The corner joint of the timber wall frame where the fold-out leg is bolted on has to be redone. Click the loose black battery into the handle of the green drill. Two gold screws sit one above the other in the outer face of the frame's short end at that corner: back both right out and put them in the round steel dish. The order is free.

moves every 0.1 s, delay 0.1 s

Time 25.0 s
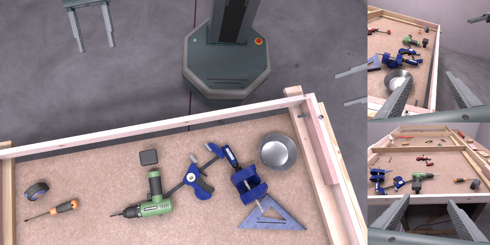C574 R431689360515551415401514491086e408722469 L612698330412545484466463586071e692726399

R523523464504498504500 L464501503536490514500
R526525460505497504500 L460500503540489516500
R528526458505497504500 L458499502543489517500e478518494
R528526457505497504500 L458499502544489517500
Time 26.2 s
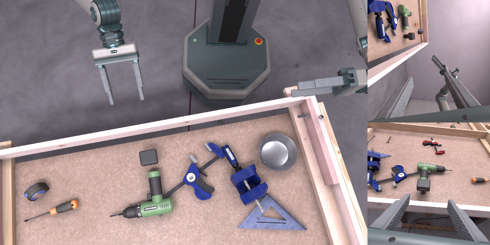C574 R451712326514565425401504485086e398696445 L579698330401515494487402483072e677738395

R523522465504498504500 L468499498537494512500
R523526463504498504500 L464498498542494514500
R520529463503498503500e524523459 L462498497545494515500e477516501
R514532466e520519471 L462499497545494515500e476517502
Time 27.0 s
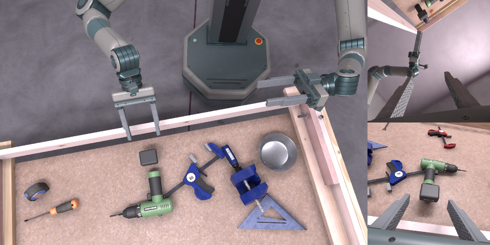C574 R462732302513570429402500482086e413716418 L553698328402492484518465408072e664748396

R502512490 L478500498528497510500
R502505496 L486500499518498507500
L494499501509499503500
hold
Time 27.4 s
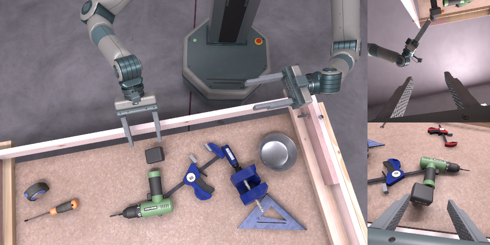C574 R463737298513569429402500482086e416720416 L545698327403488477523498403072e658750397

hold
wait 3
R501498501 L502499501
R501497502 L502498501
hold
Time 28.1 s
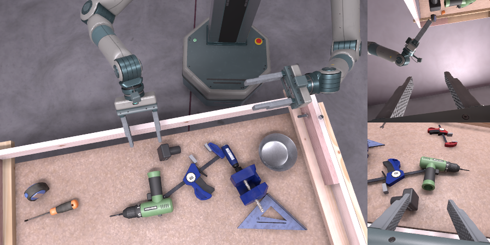C574 R463737298513569429402500482086e416720416 L545698327403488477523500403072e658750396

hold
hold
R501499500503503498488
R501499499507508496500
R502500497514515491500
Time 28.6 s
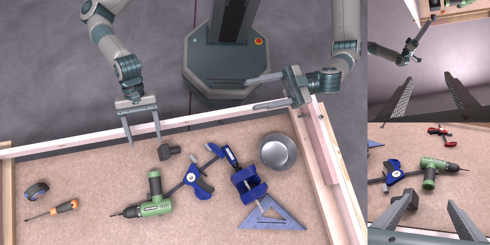C574 R462737298513570430401501483076e416719416 L545698327403488477523500403072e658750396

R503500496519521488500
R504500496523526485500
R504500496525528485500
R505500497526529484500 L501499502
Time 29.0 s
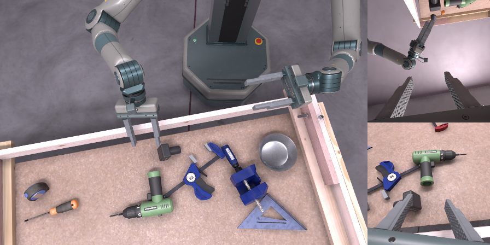C574 R463737297509579440401513502074e423719404 L545698327403488477523500403072e658750396

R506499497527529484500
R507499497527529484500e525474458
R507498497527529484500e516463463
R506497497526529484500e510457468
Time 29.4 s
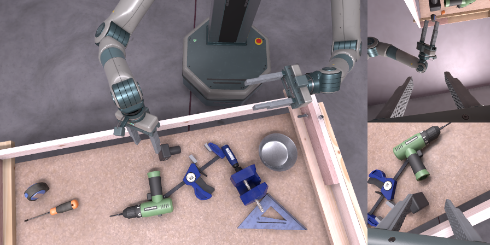C574 R465738295511594468415526547074e433714388 L545698327403488477523500403072e659750397

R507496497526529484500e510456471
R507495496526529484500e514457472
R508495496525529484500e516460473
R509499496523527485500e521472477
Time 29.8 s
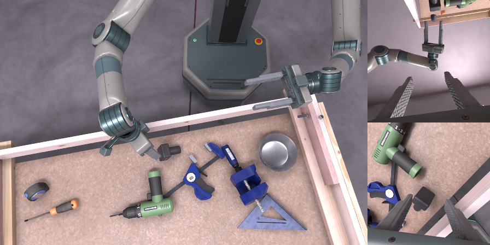C574 R467737294524597494443519580074e437699377 L546698327403488477523500403072e659750397

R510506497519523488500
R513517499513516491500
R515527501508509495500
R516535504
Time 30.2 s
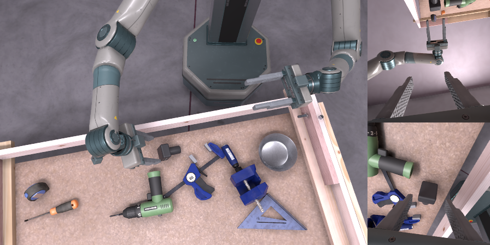C574 R470739292540591509471504596074e443692371 L546698327403488477523500403072e659750397

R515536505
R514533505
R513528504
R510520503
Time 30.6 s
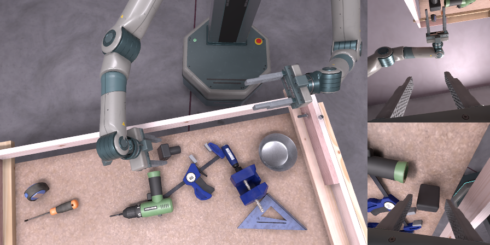C574 R476752293542590510474501596074e446699371 L545698327403488477523500403072e659750397

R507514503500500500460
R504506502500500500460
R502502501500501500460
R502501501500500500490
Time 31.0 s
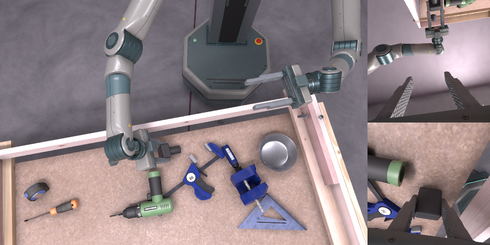C574 R478757294542590510474501596052e447702372 L546698327403488477523500403072e659750397

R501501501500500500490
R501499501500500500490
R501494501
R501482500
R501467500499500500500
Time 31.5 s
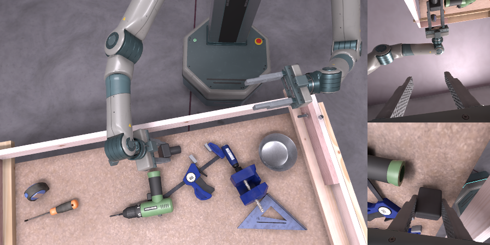C574 R478757294542590510474501597052e447702372 L546698327403488477523500403072e659750397

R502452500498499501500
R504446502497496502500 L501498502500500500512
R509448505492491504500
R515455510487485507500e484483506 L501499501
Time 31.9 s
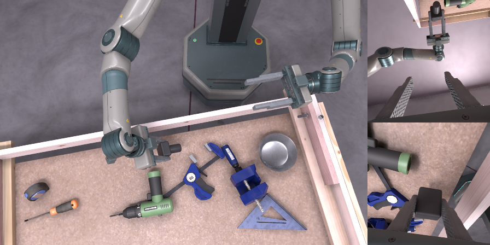C574 R479744293540591509473503596052e445697371 L545698327403488477523500403084e659750397

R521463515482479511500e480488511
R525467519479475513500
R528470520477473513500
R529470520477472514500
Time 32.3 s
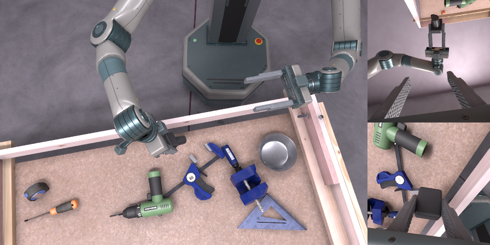C574 R485730297528596498451516586052e438692374 L546698327403488477523500403084e659750397

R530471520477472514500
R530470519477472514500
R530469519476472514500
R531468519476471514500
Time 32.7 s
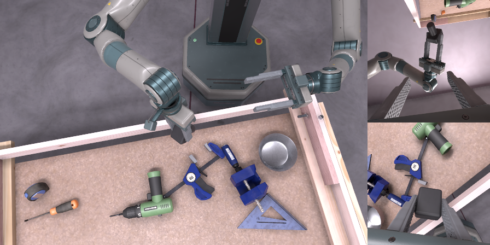C574 R495720304514596477422525558052e433689377 L546698327403488477523500403084e659750396

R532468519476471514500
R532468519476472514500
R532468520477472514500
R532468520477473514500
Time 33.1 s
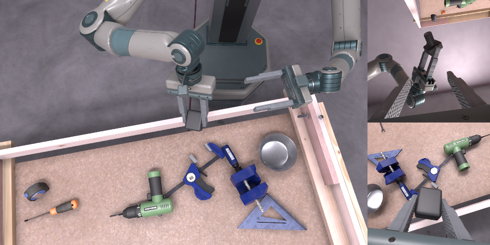C574 R506710310510588453404521520052e432686378 L546698327403488477523500403084e659750396

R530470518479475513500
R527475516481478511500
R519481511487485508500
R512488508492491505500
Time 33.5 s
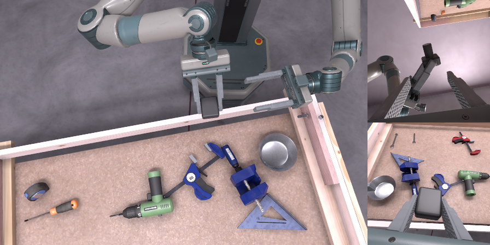C574 R516700316514575435401505486052e432683377 L546698327403488477523500403084e659750396

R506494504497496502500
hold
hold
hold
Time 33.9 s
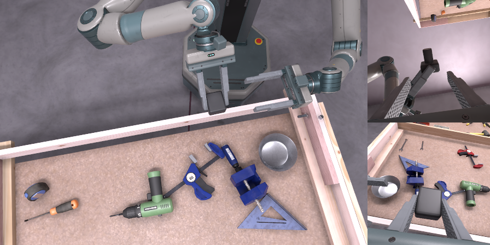C574 R520697318516571431403500477052e432682377 L546698327403488477523500403084e659750396

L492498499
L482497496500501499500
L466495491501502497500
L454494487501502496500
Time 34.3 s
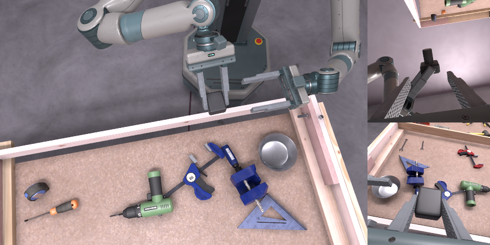C574 R520697318516571431403500477052e432682377 L542697326403489478522500403084e657750395

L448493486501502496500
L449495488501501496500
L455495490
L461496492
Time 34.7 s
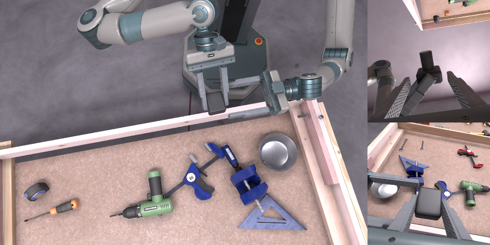C574 R519697317516571432403500477052e432682377 L526696321402493480520500402084e645745384

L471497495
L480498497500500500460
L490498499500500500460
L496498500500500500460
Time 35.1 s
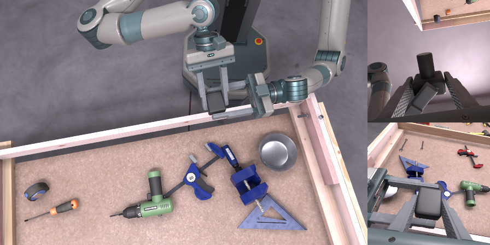C574 R519697317516571431403500478052e432682377 L514695318402494480520500402062e635743379

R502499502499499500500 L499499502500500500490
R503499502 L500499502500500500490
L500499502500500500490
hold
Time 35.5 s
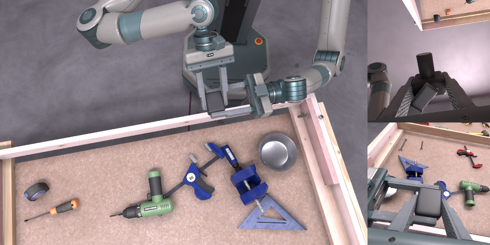C574 R519697318516571431403500478052e432682377 L514695318402494480520500402062e635743379

hold
R503499502500499500520
hold
hold
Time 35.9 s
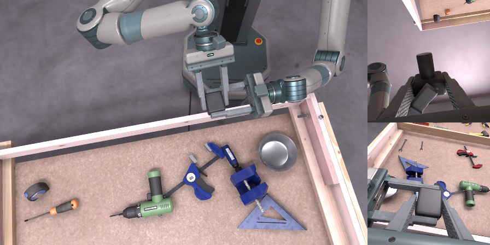C574 R519697318516571431403500477070e432682377 L514695318402494480520500402062e635743379

L501498501
hold
R499495505
R498488511
R495476523
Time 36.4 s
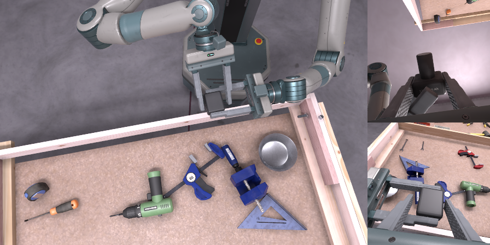C574 R519697318516571431403500477072e432682377 L513695318402494480520500402062e634743379

R491467531 L501498501499500500500
R479464530 L503500501493499499500
R467469521 L505502501486499499500
R451482504 L508506501472497497500
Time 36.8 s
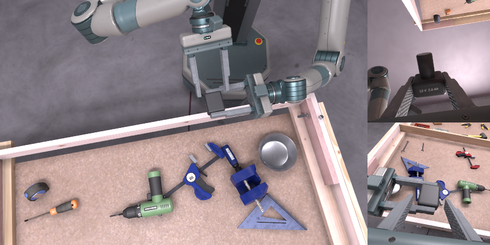C574 R517689325516571431403500477072e429675379 L513695318402494480520500402062e635743379

R442495489502500500492e457501548 L512509501460496496500
R441513474504501500500 L515510502450494494500
R448527464506501501500 L517509503446492492500
R458541456509502501500 L519508503445490491500
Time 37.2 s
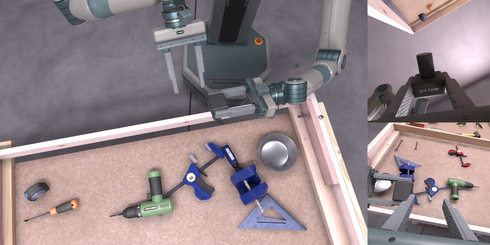C574 R497684324516572432403501477064e415674394 L517698318403490479523457413062e638746382

R463548451510502502500 L520507503445488490500
R465552450511502502500 L519507503445487488500
R466553450511502502500 L519507503446485486500
R466553450511502502500 L518507503448484484500
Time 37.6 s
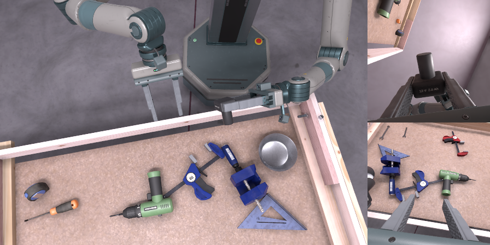C574 R482700308514580442402502479064e413681397 L523702319404486474523410462062e643750388

R468553450510502502500 L518509503449482482500
R472552451509502502500 L518511502451481479500
R478552453507502502500 L517512502453480476500
R488550456505501501500 L517514502455480472500
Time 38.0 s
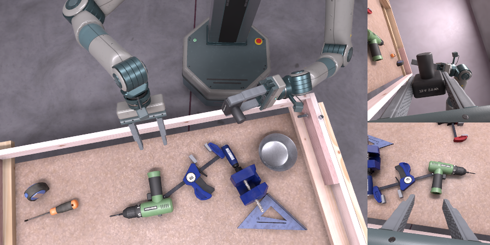C574 R470719290512587453402504481064e419686391 L530705319408487462503403526062e649752394

R497549459 L517517501457480469500
R504544463 L517520501459480466500
R507539468 L517522501462480464500e484521528
R506527478 L518524502466481462500e470527534
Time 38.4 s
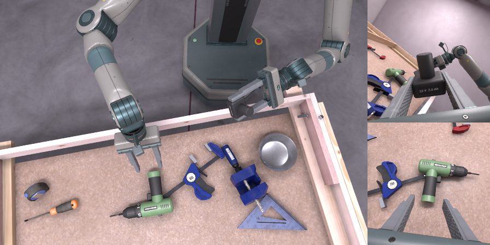C574 R467736275512590457402504482064e428692382 L535712319416495446461436567062e650757402

R505516487 L518524502471482462500e459529539
L515519502479486469500e461523534
R503501498 L511513502486491478500e470515525
L506507501e483508513
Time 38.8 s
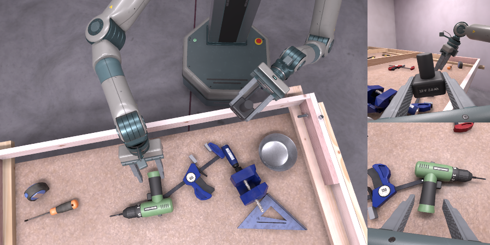C574 R468744269512589457402504482064e434695379 L541720320430506429429488569062e639766415

L503503501497498495500e493503504
hold
hold
hold
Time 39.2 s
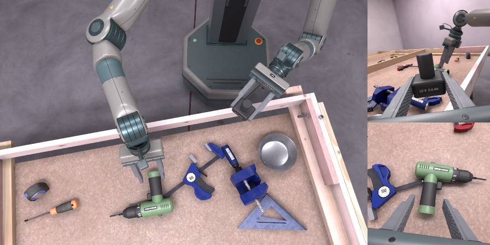C574 R468744269511589457402504482064e434695378 L542722320434509426425500567062e634768418

hold
R501498501
R502501500
R502506499
R503515496500500501500
R503525492
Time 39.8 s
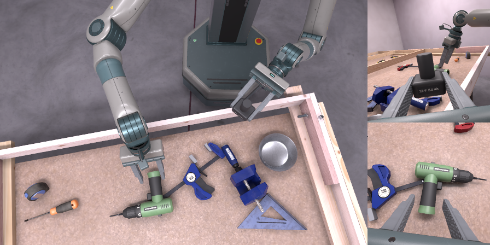C574 R468745268511589457402504482064e434695378 L542722320434508426425500567062e634768418

R505530489
R505531488
R504525488
R503519489499501501500
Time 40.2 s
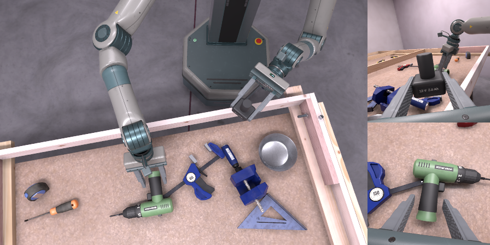C574 R469755265511590457402503482064e439699376 L542722320434509426425500567062e634768418

R502512492
R503507495
hold
hold
